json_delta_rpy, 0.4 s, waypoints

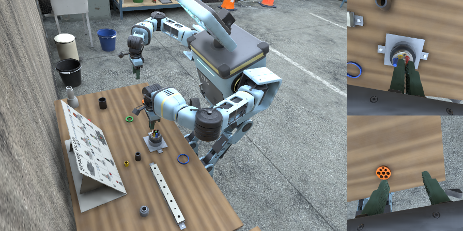R 407 -347 166, 0 0 -100, -1 -100 0, 58. L 469 76 134, 0 0 -100, -5 -100 0, 5. Base. Camera 777 828 954, -37 -64 -67, -90 42 8

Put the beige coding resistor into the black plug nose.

{"right": {"position": {"x": 0.1, "y": 0.1, "z": -0.1}}, "left": {"position": {"x": -0.1, "y": -1.0, "z": -27.2}, "rotation": {"roll": 0.0, "pitch": -0.1, "yaw": 0.0}, "grip": 0.05}, "base": {"forward": -0.2, "left": -0.1, "turn_left": 0.0}}
